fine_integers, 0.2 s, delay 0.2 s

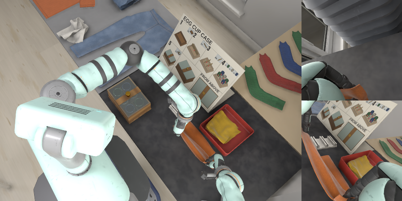R 414 -170 138, -23 30 -93, 86 51 -5, 0, tips 9 35 105, 17 40 105, 3 45 108. L 407 26 138, 26 23 -94, 74 58 34, 0, tips 10 -38 102, 18 -44 105, 3 -47 105. Base. Camera 87 -229 1228, 24 36 -90, 82 -57 0
41359,-16982,13792,-13787,-24090,-2060,0,883,3472,10510,1659,3986,10468,329,4489,10787,40705,2614,13779,12946,26731,4852,0,966,-3801,10228,1762,-4357,10493,315,-4740,10523,0,0,0

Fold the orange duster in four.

38795,-17169,11426,-13908,-24444,-1627,28,1499,5653,9677,1629,2742,9930,403,3384,10205,38129,2606,11453,12525,26797,4343,0,1464,-4904,9776,1671,-3397,10081,393,-4159,10283,0,20,5
